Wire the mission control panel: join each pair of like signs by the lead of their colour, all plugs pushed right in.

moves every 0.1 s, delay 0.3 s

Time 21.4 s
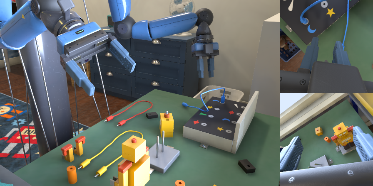C522 R486540366565557450428526436094e387528442 L562576479506595471401502486030e481532512

R500500500 L486507501516495504500
L487509502516496504500
L488510503517497504500
L489511503517497504500
L490512502517498504500
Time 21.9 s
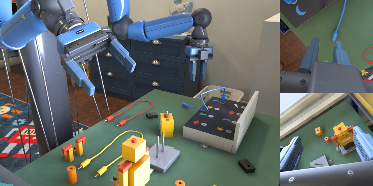C522 R486540366565557450428526436094e387528442 L554580480501600503403501476030e481532509

L490514503517500505500
L491516504515501506500
L493519504511501505500
L496519504506501502500
L498514503502501501500
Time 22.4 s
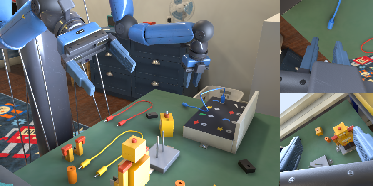C522 R486540366565558450428526436094e387528442 L548587481492593535403501474030e486531503

L499508501
L500504500
hold
hold
L499507501
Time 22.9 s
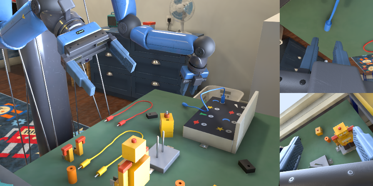C522 R486540366565557450428526436094e387528442 L547595483489590543403500475030e488530502

L499514503500500500494
L499519503
L499521503499500499500
L499519503
L499514503
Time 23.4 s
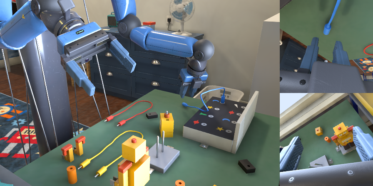C522 R486540366565558450428526436094e387528442 L546599484489590543403500475030e488530502

L500508501
L500505500
hold
hold
L500500500500500500476
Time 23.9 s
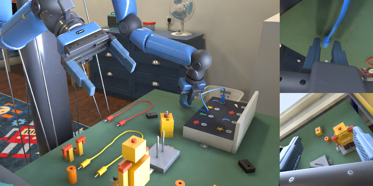C522 R486540366565557450428526436094e387528442 L546607485490590542403500475024e489530502

hold
hold
hold
hold
hold
hold
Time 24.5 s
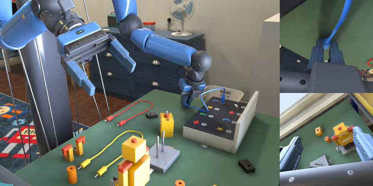C522 R486540366565557450428526436094e387528442 L546608485490590542403500475013e489530502

hold
L500492500
L500483499
L502473496496499497500
L504466493491497493500
L506466490488496491500
L508470486487495490500
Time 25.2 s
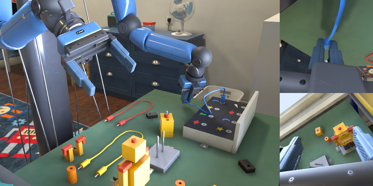C522 R486540366565558450428526436094e387528442 L547601484491592539403502475012e486531503

L510474483486495490500
L512476480485495490500
L514479477485495490500
L515482474485495490500
L517485472485495491500
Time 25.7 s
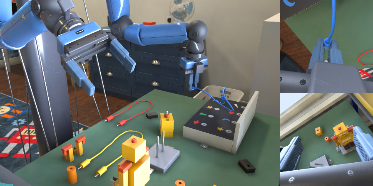C522 R486540366565557450428526436094e387528442 L551584475507599515407512464012e479532508

L517488471485495491500
L518491470484495491500
L518494469484496492500
L518496469484496492500
L517497469483496492500
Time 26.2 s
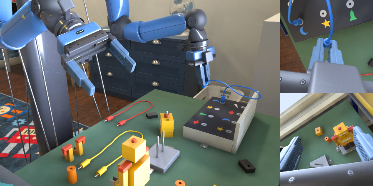C522 R486540366565557450428526436094e387528442 L561577460525596488414516451012e479532508

L517499469483496492500
L518501470484495493500
L517504471483496493500
L516509472483497493500
L513518477483497494500
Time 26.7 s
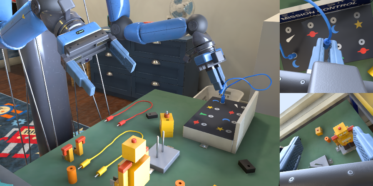C522 R486540366565557450428526436094e387528442 L570576444539585464420512441012e480532508

L510525483484497494500
L505526491489498496500
L502523497495499498500
L501517500
L500510501
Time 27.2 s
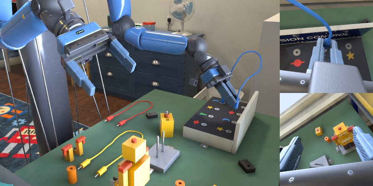C522 R486540366565558450428526436094e387528442 L577586431551565443425501434012e482532507

L499504501
hold
hold
L500500500
hold
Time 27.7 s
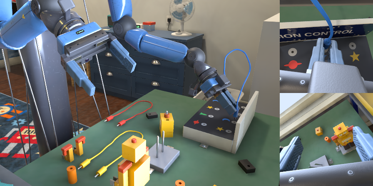C522 R486540366565558450428526436094e387528442 L578591431551564443425500434012e482531506

hold
L500502499
L500503499
L500504500
L500505500
L500506500
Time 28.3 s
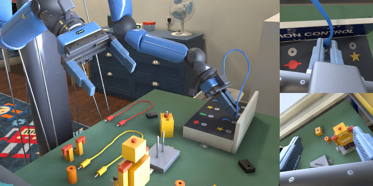C522 R486540366565557450428526436094e387528442 L578591431551564443425500434012e483531506

L500505500
L500506500
L500508500
L500509500
L500509500
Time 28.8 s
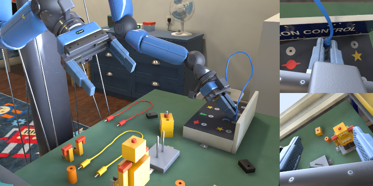C522 R486540366565557450428526436094e387528442 L578594431551564443425501434012e483531505

hold
hold
hold
hold
L499510501
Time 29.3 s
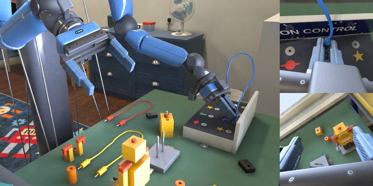C522 R486540366565557450428526436094e387528442 L578595431552562442425501434012e484531505

L499512501
L499514501
L499515501
hold
hold
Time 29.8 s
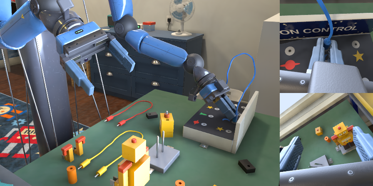C522 R485540366565557450428526436094e387528442 L578595431553562442425501434012e484531505

hold
L499507500501500501518
L500503500
L500502500501500501500
L499501500
L497495503
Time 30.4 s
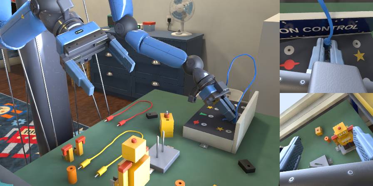C522 R486540366565557450428526436094e387528442 L578596431553561441425501433012e484531505

L493485507
L484475512499499502500
L477468515496498504500
L476471513493497508500
L478479508490497513500
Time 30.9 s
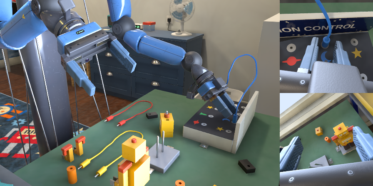C522 R486540366565558450428526436094e387528442 L574590434552562442426499433030e478532509

L480486505489496515500
L481489504490496515500
L479492503490496515500
L478492503490496516500
L478493503491496517500
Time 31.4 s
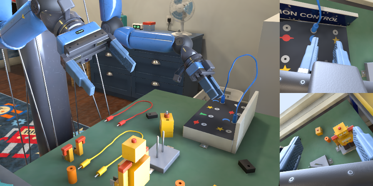C522 R486540366565557450428526436094e387528442 L562579439542563434434471431030e468533515

L477494503492496517500
L477496503493495516500
L478497503494495517500
L477497503494496517500
L477498503495496517500
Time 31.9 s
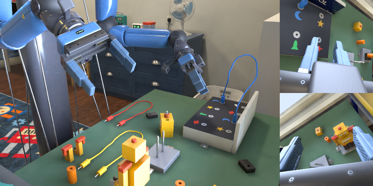C522 R486540366565557450428526436094e387528442 L549576440529562427454442433030e461532518

L477498503496496518500
L477498503496496518500
L477499503496496518500
L477500503497496518500
L476501503499496518500
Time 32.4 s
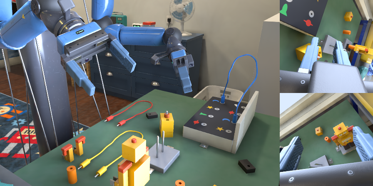C522 R486540366565557450428526436094e387528442 L536574442514562423483425436030e456532521

L476501503499496518500
L477501503500496518500
L477502504500496518500
L476502504501496518500
L477503504502496518500
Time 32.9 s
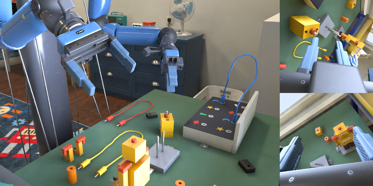C522 R486540366565557450428526436094e387528442 L523575444499562422515423439030e452531522

L477504504503496518500
L477505504503496518500
L477506504504496518500
L478507504505496518500
L478507504505496517500
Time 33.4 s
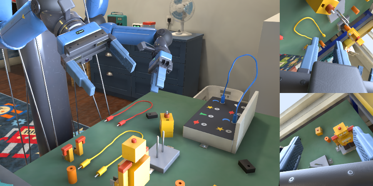C522 R486540366565557450428526436094e387528442 L510577446483562423546436439030e448530524

L478508504506495517500
L479509503506495517500
L480511503507496517500
L481512503508496517500
L482513503508496516500
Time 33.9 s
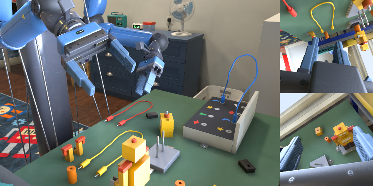C522 R486540366565557450428526436094e387528442 L498581448469561427569462439030e446529526

L481516503509496515500
L480520502509496514500
L483521499506497510500
L488520498503499505500
L494514498
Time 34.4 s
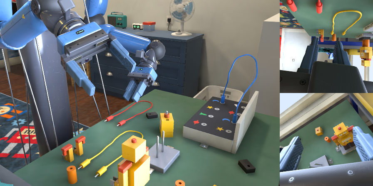C522 R486540366565558450428526436094e387528442 L487590449456561434581495441030e448529527

L498508498501500500500
L499504499
hold
hold
hold
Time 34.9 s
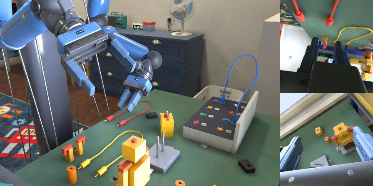C522 R486540366565558450428526436094e387528442 L484597448454561436581501442030e450530528

L500506499
L499513497500500499494
L497517496
L497518496
L497516496
L498512497
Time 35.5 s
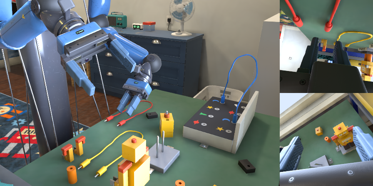C522 R486540366565558450428526436094e387528442 L483602447454562436581500442030e452530527

L499507498
L499504499
hold
hold
L500499500500499500476
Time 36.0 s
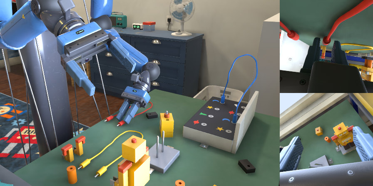C522 R486540366565558450428526436094e387528442 L482608445454562436581500442024e455531526

hold
L500500500
hold
hold
hold
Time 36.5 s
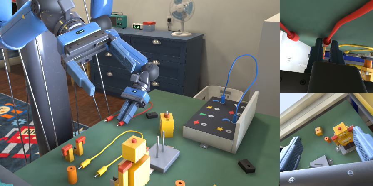C522 R486540366565557450428526436094e387528442 L482608445455562435582500443013e455531526

L501492501
L504481502500501499500
L511469505503501497500
L518460508506502495500
L521461510510502491500
L524465512513502489500
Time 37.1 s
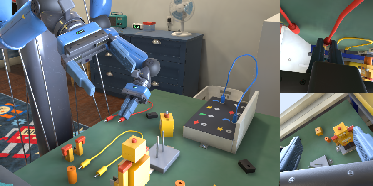C522 R486540366565558450428526436094e387528442 L484600447456564437581499442012e452530527

L527465513514500489500
L531464514515498489500
L535463514513495491500
L537462515510493494500
L538462514507492495500
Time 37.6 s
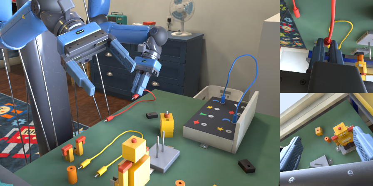C522 R486540366565557450428526436094e387528442 L499579454470584455581498441012e452530527

L539464513504492493500
L537469512500494488500
L534474510498497484500
L532477509498500482500
L532478509499500481500
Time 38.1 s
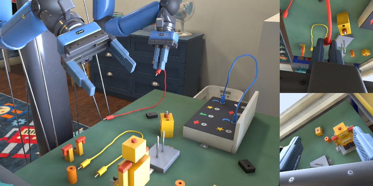C522 R486540366565558450428526436094e387528442 L519559462489591461587490452012e459532520

L533479509501500481500
L536480510503500481500
L539482510505499481500
L542484511507499482500
L544489511510500484500
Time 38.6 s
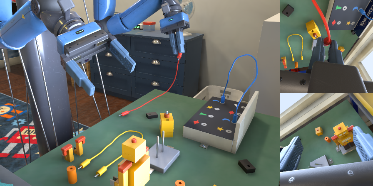C522 R486540366565557450428526436094e387528442 L538547467521590461578461452012e461532518

L547494510512500486500
L548502506514501488500
L548510502516503490500
L543518495517505492500
L538522488517507494500
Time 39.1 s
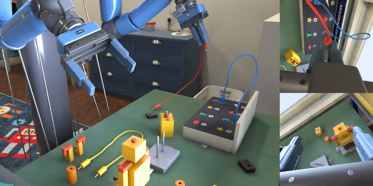C522 R486540366565557450428526436094e387528442 L560542472545586476566450444012e469533514

L530522480516509496500
L522521474515510498500
L514520471515512499500
L509520471514514499500
L506521475512515499500
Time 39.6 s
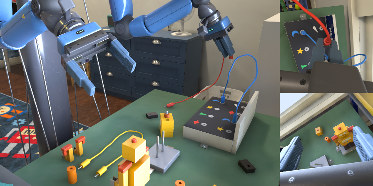C522 R486540366565558450428526436094e387528442 L582553465554584498551466421012e486531504

L503522479511515499500
L501523483510516498500
L500524488509516498500
L500525490509516498500
L501527492509516497500
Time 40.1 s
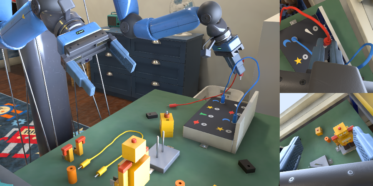C522 R486540366565558450428526436094e387528442 L586565452556583503525486404012e490529498

L501534492506515496500
L500539493503513497500
L499533496501507498500
L499524499500502499500
L500515499
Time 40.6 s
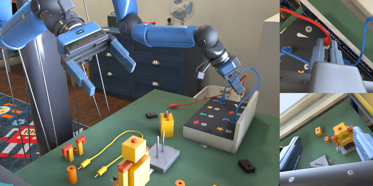C522 R486540366565558450428526436094e387528442 L586583447561579497496499400012e489529499

L500509499
L500504500
L500502500
L500501498
L499500497
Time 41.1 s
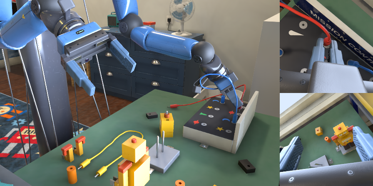C522 R486540366565558450428526436094e387528442 L586592447561579496494500400012e489529498

L499500497
L500500498
hold
hold
L500499500
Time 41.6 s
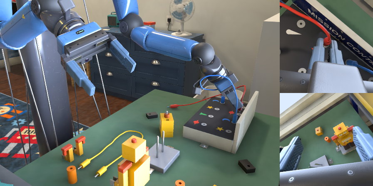C522 R486540366565558450428526436094e387528442 L586592445561579496494499400012e490529497

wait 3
L500500500
L500501500
L500503500
L500504500
L500504500
L500505500
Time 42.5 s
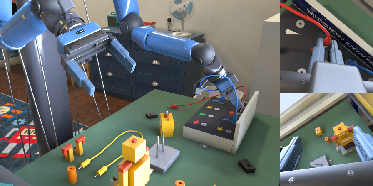C522 R486540366565557450428526436094e387528442 L586593445561579496494500400012e490529497

L500505500
L500505500
L500507500
L500507500
L500508500
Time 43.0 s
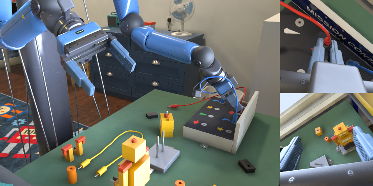C522 R486540366565557450428526436094e387528442 L586595445562579496494499400012e491528497

L500509500
hold
hold
hold
hold
